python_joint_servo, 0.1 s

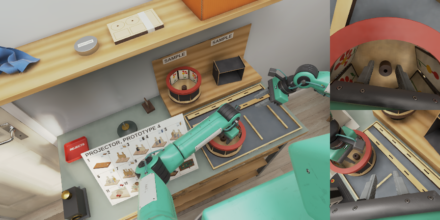R joints 14 65 -30 115 -102 56 -30, 509 -306 173, 30 50 -81, 86 -50 1, 38. L joints 45 0 -79 81 -136 90 4, 465 -125 36, -1 -1 -100, -95 -33 1, 50. Torso joints 826. Base. Camera 112 181 958, 56 -10 -82, -35 -93 -13
right.servo_j([0.241, 1.128, -0.520, 2.010, -1.778, 0.973, -0.525])
right.gripper.move(0.038)
left.servo_j([0.785, 0.008, -1.378, 1.406, -2.366, 1.576, 0.074])
left.gripper.move(0.050)
torso.move(0.826)
base.move(0.000, 0.000, 0.000)

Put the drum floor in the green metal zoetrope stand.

left.servo_j([0.784, 0.007, -1.376, 1.405, -2.366, 1.577, 0.081])
left.gripper.move(0.010)
